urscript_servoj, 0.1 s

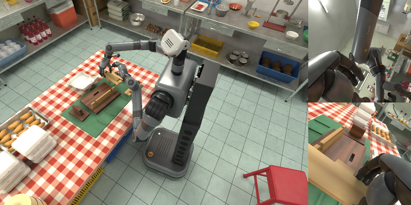R joints 59 46 -54 68 105 -64 -46, 660 -157 870, -11 8 -99, 36 93 4, 50, tips 16 11 124, 26 78 125, 6 77 124, -13 41 58. L joints 13 14 -54 111 -51 -35 38, 522 -113 1004, 85 -18 -50, -31 59 -74, 33, tips 17 -22 123, 26 -72 125, 6 -72 125, -15 -72 121. Torso joints 638. Base. Camera -90 713 1920, 21 -57 -80, -93 -38 2
servoj([1.0248, 0.8085, -0.9363, 1.1902, 1.8382, -1.1112, -0.8024]) # right
rq_move(123) # right
set_thumb([0.016, 0.011, 0.124]) # right
set_index([0.026, 0.078, 0.125]) # right
set_middle([0.006, 0.077, 0.124]) # right
set_ring([-0.013, 0.041, 0.058]) # right
servoj([0.2339, 0.2415, -0.9394, 1.9432, -0.8817, -0.6108, 0.6597]) # left
rq_move(167) # left
set_thumb([0.017, -0.022, 0.123]) # left
set_index([0.026, -0.072, 0.125]) # left
set_middle([0.006, -0.072, 0.125]) # left
set_ring([-0.015, -0.072, 0.121]) # left
set_torso([0.638])
set_base([0.000, 0.000, 0.0000])

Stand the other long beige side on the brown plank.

servoj([1.0593, 0.8088, -0.9191, 1.1889, 1.8580, -1.1228, -0.6166]) # right
rq_move(162) # right
set_thumb([0.019, 0.047, 0.115]) # right
set_index([0.025, 0.061, 0.121]) # right
set_middle([0.006, 0.060, 0.119]) # right
set_ring([-0.013, 0.041, 0.057]) # right
rq_move(166) # left
set_index([0.025, -0.072, 0.125]) # left
set_ring([-0.015, -0.073, 0.121]) # left
set_base([0.000, 0.000, 0.0001])
